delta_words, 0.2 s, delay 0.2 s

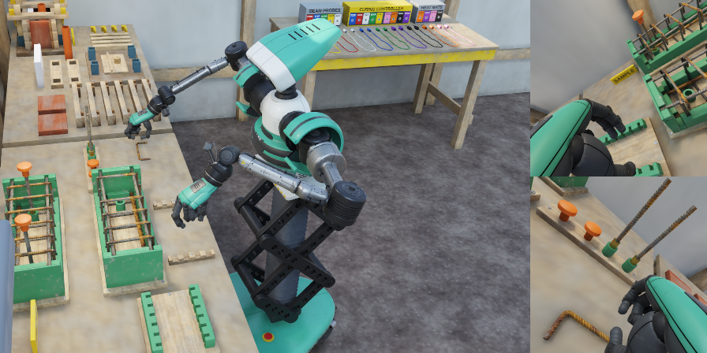R -429 1223 2064, -10 99 -2, -95 -10 -31, 9, tips 17 30 106, 17 64 108, 6 43 74, -10 41 65, -21 39 59. L -131 1010 1289, 0 100 0, 88 0 47, 41, tips 15 -19 125, 24 -74 125, 6 -74 126, -9 -40 65, -21 -39 60. Base. Camera 1284, 4 55 83, 100 -7 0

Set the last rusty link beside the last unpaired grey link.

R down 3 away 8 cw 2 open 1t500500500i500500500m500500500r500500499l500501500 L left 1 near 1 tipaway 0 close 1t500500500i500500500r500500500l500500499
